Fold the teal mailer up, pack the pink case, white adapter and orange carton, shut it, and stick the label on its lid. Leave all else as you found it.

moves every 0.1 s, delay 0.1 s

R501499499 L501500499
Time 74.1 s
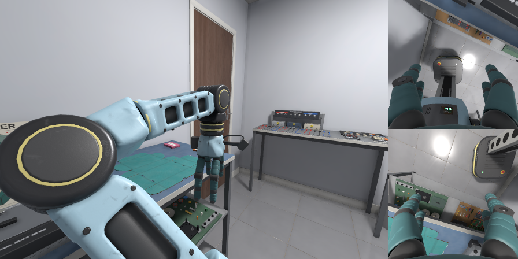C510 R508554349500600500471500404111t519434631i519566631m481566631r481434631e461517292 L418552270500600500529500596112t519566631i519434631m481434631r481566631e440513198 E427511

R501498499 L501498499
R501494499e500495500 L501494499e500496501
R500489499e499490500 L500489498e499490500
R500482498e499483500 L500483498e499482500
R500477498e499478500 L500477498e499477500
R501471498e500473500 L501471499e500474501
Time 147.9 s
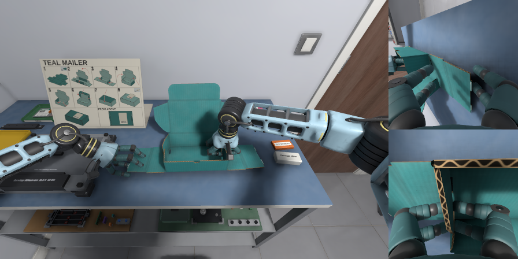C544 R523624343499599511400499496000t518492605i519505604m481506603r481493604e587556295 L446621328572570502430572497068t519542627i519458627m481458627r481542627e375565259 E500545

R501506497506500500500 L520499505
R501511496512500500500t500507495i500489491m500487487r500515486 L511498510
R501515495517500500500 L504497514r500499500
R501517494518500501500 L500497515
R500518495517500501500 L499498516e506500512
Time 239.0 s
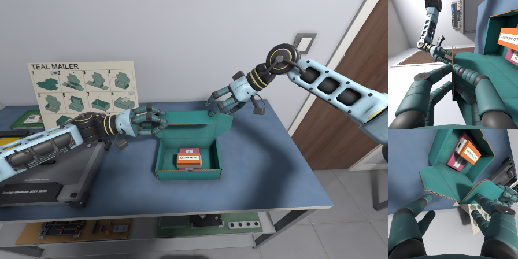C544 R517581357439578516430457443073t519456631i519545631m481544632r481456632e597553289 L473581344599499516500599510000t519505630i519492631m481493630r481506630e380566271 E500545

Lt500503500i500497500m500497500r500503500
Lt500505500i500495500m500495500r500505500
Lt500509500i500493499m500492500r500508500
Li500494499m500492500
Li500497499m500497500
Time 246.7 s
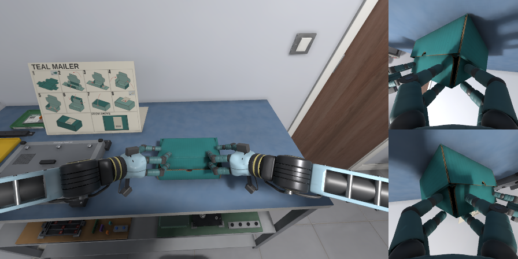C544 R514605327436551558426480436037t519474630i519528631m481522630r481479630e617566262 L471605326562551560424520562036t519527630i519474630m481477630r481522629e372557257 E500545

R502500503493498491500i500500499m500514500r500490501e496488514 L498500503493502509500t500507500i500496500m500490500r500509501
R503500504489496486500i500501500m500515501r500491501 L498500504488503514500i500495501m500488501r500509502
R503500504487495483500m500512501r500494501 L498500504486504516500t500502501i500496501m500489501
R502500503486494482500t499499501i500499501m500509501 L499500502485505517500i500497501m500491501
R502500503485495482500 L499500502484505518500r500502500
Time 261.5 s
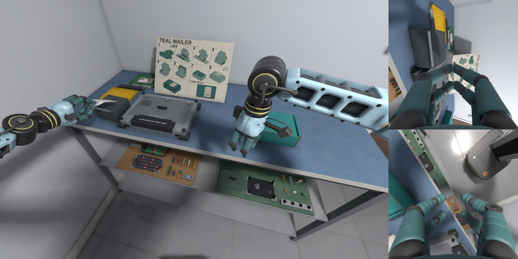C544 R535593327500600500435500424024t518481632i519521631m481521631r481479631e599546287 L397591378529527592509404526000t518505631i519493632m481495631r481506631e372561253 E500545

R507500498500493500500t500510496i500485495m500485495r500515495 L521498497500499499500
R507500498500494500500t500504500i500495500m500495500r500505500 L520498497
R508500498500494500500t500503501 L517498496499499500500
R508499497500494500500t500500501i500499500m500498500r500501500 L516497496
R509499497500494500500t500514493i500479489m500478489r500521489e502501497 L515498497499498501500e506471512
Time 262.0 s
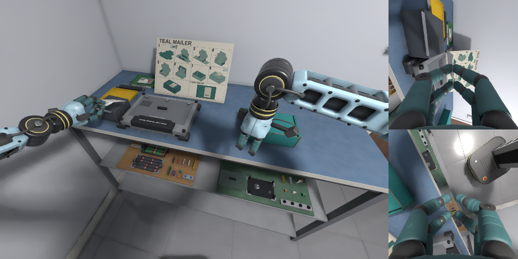C544 R538594326500600500443500418006t518489631i519511631m481511631r481489631e602547285 L406590377529526592507404525000t518505631i519493632m481495631r481506631e372553255 E500545

R513500496500490500500t500501500i500500501m500500501r500500501e508501492 L527497497499497501500e509467518
R520500496500485500500i500504502m500504502r500496502 L543495498499496501500e513465523
R526499495500480501500 L557494499498495501500e518471531
R529499494500477501500 L566496501497495501500e522479537
R530500493500476500500 L569496504497495501500t500490495i500518490m500514493r500486492e526486541
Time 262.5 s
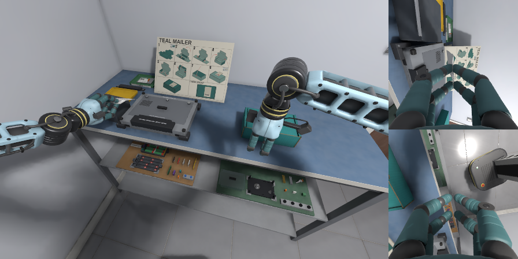C544 R545593325500600500460500408003t518490631i519510630m481509631r481490631e606547281 L421588377524527593506404527000t518505631i519493632m481495631r481506631e376541262 E500545

R530500493500476500500 L569497507497495501500e529493543
R529500493500476500500 L569497507498495501500e531500543
R529499493500476500500 L569496504498495500500e533505542
R523499494500482500500 L570496498498496500500e537503540
R514499496500489499500 L570496492498496500500
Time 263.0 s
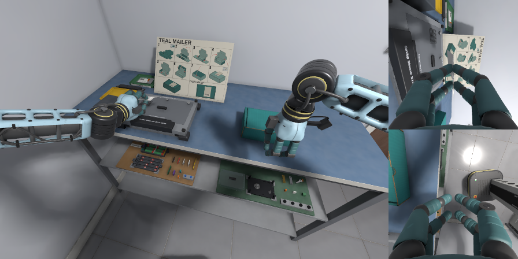C544 R557593322500600500494500400004t518490631i519510631m481510631r481489631e613548272 L449587380517531594506405530000t518505631i519494631m481495631r481506630e387538279 E500545

L569496487498496500500
L568496483499496500500
L566496478499495500500
L564495474499495500500
L561495468498495500500e552495521
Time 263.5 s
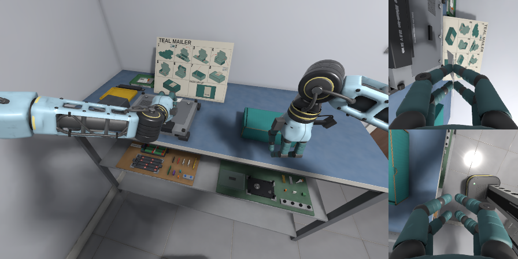C544 R559593322500600500500500400004t518490631i519510631m481510631r481489631e614548270 L477585374510533594504406533000t518505631i519494631m481495631r481506630e405536293 E500545

L558495462498496500500e552495517
L556495458498496500500e552495513
L554495456498496500500
L554495455498495500500
L553495455498495500500
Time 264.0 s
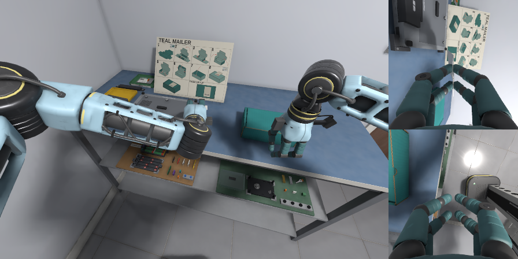C544 R559593322500600500500500400004t518490631i519510631m481510631r481489631e614548270 L501583358504536593502407536000t518505631i519494631m481495631r481506630e426534300 E500545

L541496465
L523498478
hold
hold
L499499499500500500500
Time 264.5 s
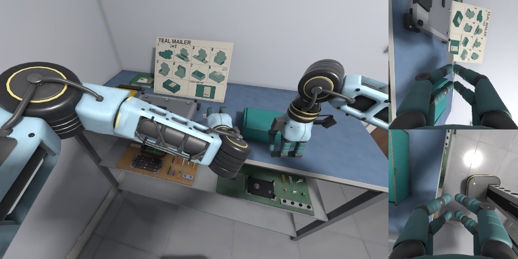C544 R559593322500600500500500400004t518490631i519510631m481510631r481489631e613548270 L513582348500537593500407537000t518505631i519494631m481495631r481506630e441535301 E500545

hold
hold
hold
hold
R497499499 L497500499
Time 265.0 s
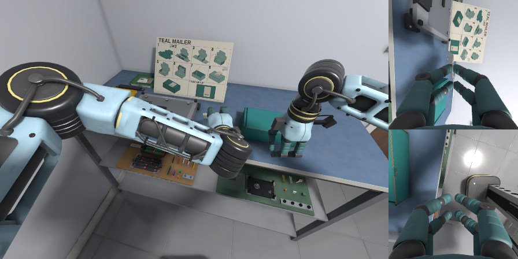C544 R559593322500600500500500400004t518490631i519510631m481510631r481489631e613548270 L514582348500537593501407537000t518505631i519494631m481495631r481506630e442535301 E500545

L496500500
hold
hold
L499499499
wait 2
B503498497
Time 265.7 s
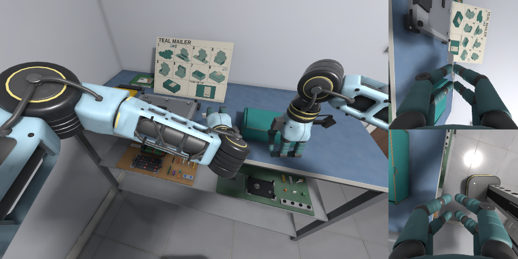C544 R558593322500600500500500400004t518490631i519510631m481510631r481489631e613548270 L513582348500537593501407537000t518505631i519494631m481495631r481506630e441535301 E500545

B510491487
B521480474
R502502502500500501500 B531470462
R505503503 B538463454
B541460449
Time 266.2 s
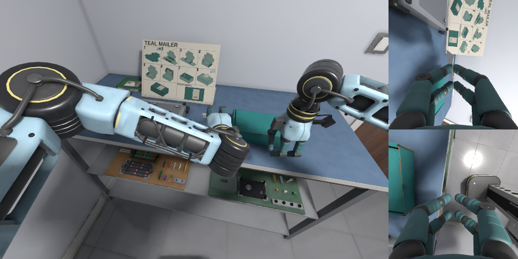C544 R559592323501600500500500400004t518490631i519511631m481510631r481489631e615548272 L514582349501537593500407537000t518505631i519494631m481495631r481506630e443535303 E500545

B541460448
B538463452
B532469460
B524478471
B513488484
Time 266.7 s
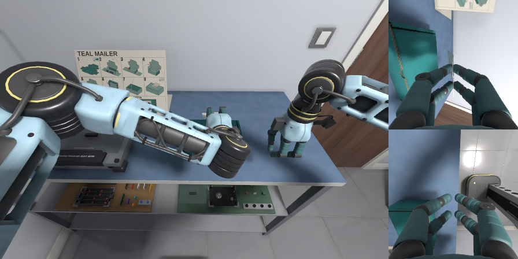C545 R558593322500600500500500400004t518490631i519511631m481510631r481489631e613548269 L513583347500538593501407538000t518505631i519494631m481495631r481506630e440535300 E500545

hold
hold
hold
hold
hold
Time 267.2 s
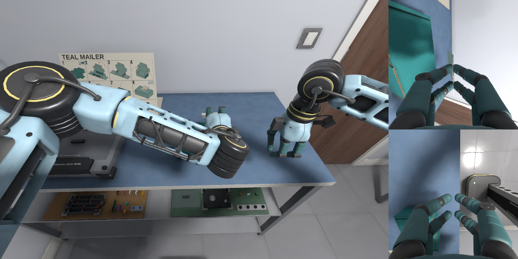C544 R558592322500600500500500400004t518490631i519511631m481510631r481489631e614548271 L513582348500537593500407537000t518505631i519494631m481495631r481506630e442535302 E500545

hold
hold
hold
R497499520 L494508498500499500500
R497499543 L492516499
